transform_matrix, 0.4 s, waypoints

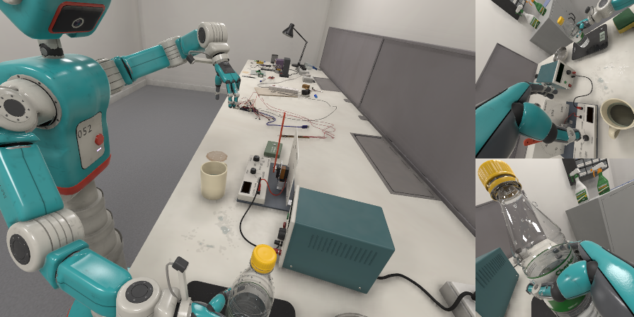R 511 -280 118, 76 63 -16, 65 -75 10, 52, tips 15 0 82, 14 63 82, 2 61 83, -9 62 80, -18 70 67. L 391 120 299, 0 0 -100, -71 70 -1, 55, tips 10 2 82, 15 -63 83, 4 -63 83, -6 -27 43, -14 -26 39. Camera 483 -479 493, -6 85 -52, 99 12 8
right matrix: 0.061 0.650 0.758 0.511 0.180 -0.754 0.632 -0.280 0.982 0.098 -0.163 0.118; gripper: 0.052; thumb: 0.015 0.000 0.082; index: 0.014 0.063 0.082; middle: 0.002 0.061 0.083; ring: -0.009 0.062 0.080; little: -0.018 0.070 0.067
left matrix: -0.702 -0.712 0.005 0.391 -0.712 0.702 -0.003 0.120 -0.001 -0.006 -1.000 0.299; gripper: 0.055; thumb: 0.010 0.002 0.082; index: 0.015 -0.063 0.083; middle: 0.004 -0.063 0.083; ring: -0.006 -0.027 0.043; little: -0.014 -0.026 0.039

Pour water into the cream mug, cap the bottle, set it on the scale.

right matrix: -0.010 0.643 0.766 0.511 0.118 -0.760 0.640 -0.281 0.993 0.096 -0.068 0.116; gripper: 0.037; thumb: 0.015 0.039 0.073; index: 0.014 0.039 0.081; middle: 0.003 0.045 0.080; ring: -0.009 0.056 0.080
left matrix: -0.702 -0.712 0.005 0.391 -0.712 0.702 -0.004 0.120 -0.001 -0.006 -1.000 0.299
